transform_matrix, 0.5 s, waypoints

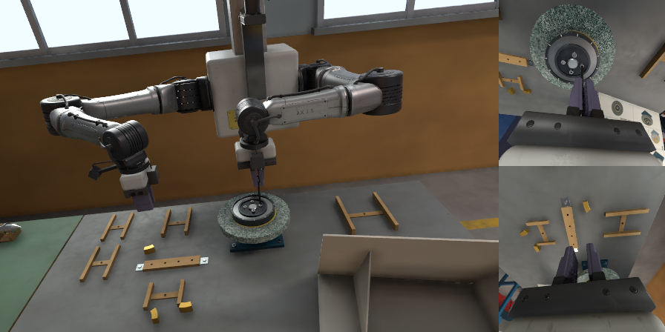R 450 -350 180, 0 0 -100, -100 0 0, 19. L 437 -60 191, 0 1 -100, 4 100 1, 5. Base. Camera 1127 -141 627, -87 8 -49, 14 99 -9
right matrix: -0.001 -1.000 0.000 0.450 -1.000 0.001 -0.002 -0.350 0.002 0.000 -1.000 0.180; gripper: 0.019
left matrix: -0.999 0.039 -0.001 0.437 0.039 0.999 0.008 -0.060 0.002 0.008 -1.000 0.191; gripper: 0.005
base: 0.000 0.000 0.000

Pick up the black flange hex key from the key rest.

right matrix: -0.001 -1.000 0.000 0.450 -1.000 0.001 -0.001 -0.350 0.001 0.000 -1.000 0.180
left matrix: -0.678 -0.735 0.000 0.437 -0.735 0.678 0.005 -0.059 -0.004 0.003 -1.000 0.192; gripper: 0.000
